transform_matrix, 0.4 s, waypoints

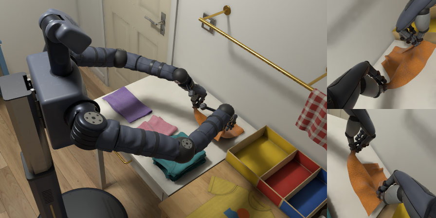R 709 -140 917, 0 -1 -100, 77 64 0, 0, tips 13 40 125, 21 44 124, 4 55 127, -12 47 122, -28 49 110. L 674 33 924, 0 0 -100, -99 13 0, 0, tips 14 -35 125, 22 -51 126, 4 -49 125, -13 -46 122, -28 -49 109. Base. Camera -91 -1002 2095, 35 63 -69, 90 -44 6
right matrix: -0.641 0.767 -0.001 0.709 0.767 0.641 -0.006 -0.140 -0.004 -0.004 -1.000 0.917; gripper: 0.000; thumb: 0.013 0.040 0.125; index: 0.021 0.044 0.124; middle: 0.004 0.055 0.127; ring: -0.012 0.047 0.122; little: -0.028 0.049 0.110
left matrix: -0.131 -0.991 -0.001 0.674 -0.991 0.131 0.002 0.033 -0.001 0.001 -1.000 0.924; gripper: 0.000; thumb: 0.014 -0.035 0.125; index: 0.022 -0.051 0.126; middle: 0.004 -0.049 0.125; ring: -0.013 -0.046 0.122; little: -0.028 -0.049 0.109
base: 0.000 0.000 0.000

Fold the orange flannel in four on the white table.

right matrix: -0.619 0.785 -0.001 0.702 0.785 0.619 -0.001 -0.125 0.000 -0.001 -1.000 0.951; thumb: 0.018 0.070 0.110; index: 0.019 0.033 0.118; middle: 0.005 0.043 0.121
left matrix: -0.119 -0.993 -0.002 0.661 -0.993 0.119 0.001 0.058 -0.001 0.002 -1.000 0.963; thumb: 0.018 -0.066 0.112; index: 0.019 -0.032 0.118; middle: 0.005 -0.042 0.121
